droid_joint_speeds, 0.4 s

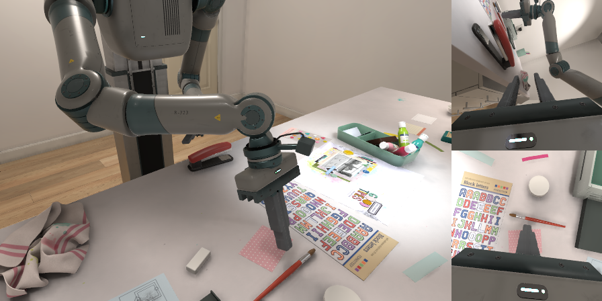R joints 60 18 -59 67 43 -78 -144, 813 -141 39, 37 3 -93, 8 -100 0, 0. L joints -34 7 -25 124 -93 24 -15, 335 -58 71, 66 -75 4, -16 -9 98, 41. Torso joints 689. Camera 1046 -497 465, -66 57 -48, 65 76 2

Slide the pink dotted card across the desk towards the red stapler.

[0.00, 0.00, 0.00, -0.01, 0.00, 0.01, 0.00, 1.00, -0.02, -0.01, -0.01, -0.01, 0.03, 0.00, -0.05, 0.68, 0.000]
